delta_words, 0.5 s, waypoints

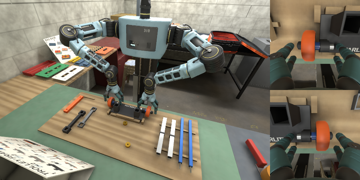R -132 591 697, 0 100 0, -95 0 31, 99, tips 19 -57 131, 19 58 131, -19 58 131, -19 -58 131. L 97 594 621, 0 100 0, -95 0 32, 99, tips 18 58 131, 19 -58 131, -19 -58 131, -19 58 131. Base. Camera 652, 1 58 81, 100 -3 0

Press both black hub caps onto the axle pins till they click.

R down 1 away 1 tipaway 0 close 17t500509500i500492500m500485500r500513500 L right 0 close 18t500492500i500509500m500515500r500484500 B500500500
